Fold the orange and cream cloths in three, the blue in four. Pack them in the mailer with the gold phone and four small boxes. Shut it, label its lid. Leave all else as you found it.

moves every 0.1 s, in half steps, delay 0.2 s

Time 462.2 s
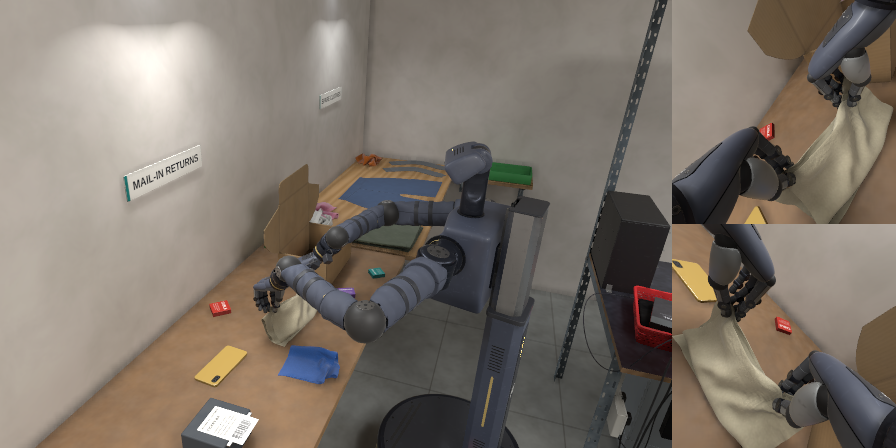C524 R478717594496600500400496508000t515537624i520553627m504550626r488547622l473548610e553673658 L459712560497600504562505422000t516461625i523447627m504449626r488453622l472451610e522663474

hold
R502492500500498502500e498488502 L502490500500498500500
R504478500500492502500 L506476500500494502500
R508466502500490502500e502474516 L510466500500492502500
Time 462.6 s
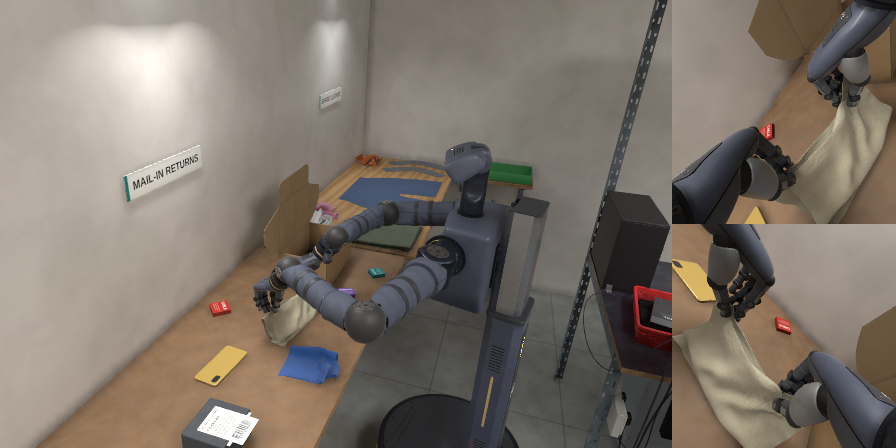C524 R478717594496600500400496508000t515537624i520553627m504550626r488547622l473548610e553672659 L459712560497600504562505422000t516461625i523447627m504449626r488453622l472451610e523663474

R508462502502490502500e502462514 L512464500500490500500
R508464500502488500500e504458516 L510464500500490500500
R508464500500488500500 L510466498500492500500
R506464502500490502500 L510466498502492500500
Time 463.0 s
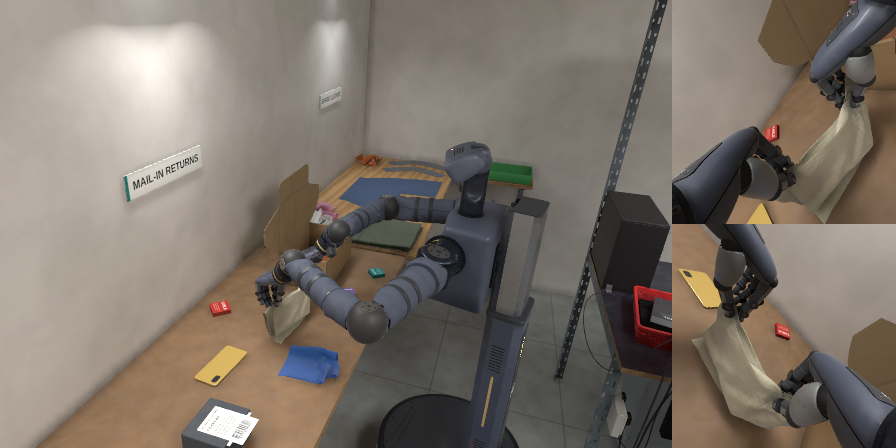C524 R479709594494600500400494501000t515537624i520553627m504550626r488547622l473548610e553665662 L461705560495600504567506426000t516461625i523447627m504449626r488453622l472451610e524662473

R506462500500490502500e506474514 L510464500502490502500
R508462502500490502500e504460510 L510462502
R504460508e508458514 L508460506
R502458512e506470510 L508460510
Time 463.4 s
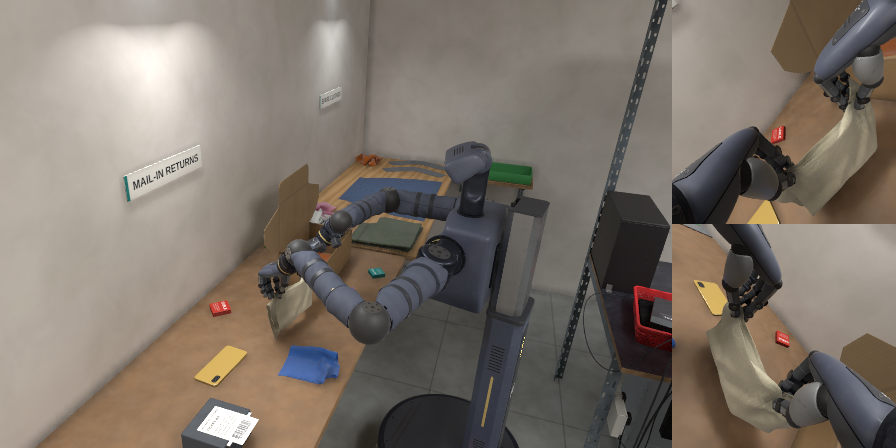C524 R480703594493600500400493493000t515537624i520553627m504550626r488547622l473548610e554661664 L463698559495600505572507431000t516461625i523447627m504449626r488453622l472451610e525662473

R502458512500498500500e506468508 L506458510500502500500
R502458510e510456508 L506458510
R502458510500498500500e510456506 L506458508
R502458512500498500500e510466508 L506458508502502500500
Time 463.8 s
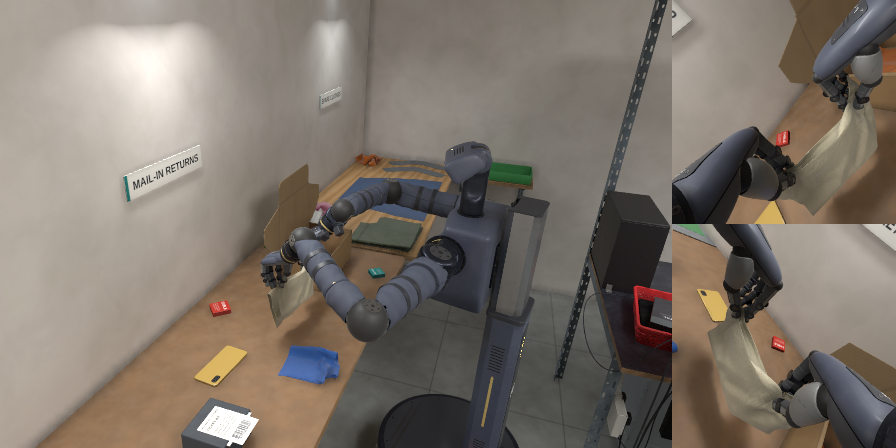C524 R481693597492600500401492490000t515537624i520553626m504550626r488547622l473548610e556651666 L464688561494600505572508431000t516461625i523447627m504449626r488453622l472451610e523661474

R502458512498498502500e510470510 L506458510
R502458512e512464508 L506460510500502500500
R502458512500498500500e512462504 L504458508500502502500
R504462518e514472512 L508462516
